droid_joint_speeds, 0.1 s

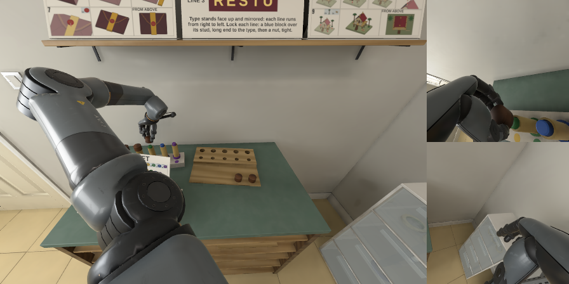R joints 74 83 -41 124 81 -89 59, 543 -205 431, 0 0 -100, 100 0 0, 96, tips 17 -13 122, 29 106 123, 6 107 125, -18 107 121. L joints 57 126 -95 79 -99 65 -110, 217 774 191, -25 -4 -97, 18 -98 0, 31, tips 16 -24 123, 26 -71 125, 6 -71 124, -14 -43 57. Torso joints 666. Base. Head 52 37. Camera 103 69 635, 49 63 -60, 79 -62 0

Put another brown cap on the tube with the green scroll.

[0.00, 0.00, 0.00, 0.01, 0.00, 0.00, 0.01, 0.00, 0.000, 0.000, 0.000, 0.000, 0.000, 0.000, 0.000, 0.000, 0.000, 0.000, 0.000, 0.000, -0.02, -0.03, -0.03, -0.01, 0.01, -0.04, 0.02, 0.84, 0.000, 0.000, 0.000, 0.000, 0.000, 0.000, 0.000, 0.000, 0.000, 0.000, 0.000, 0.000, 0.000, 0.000, 0.000, 0.00, 0.00, 0.00]
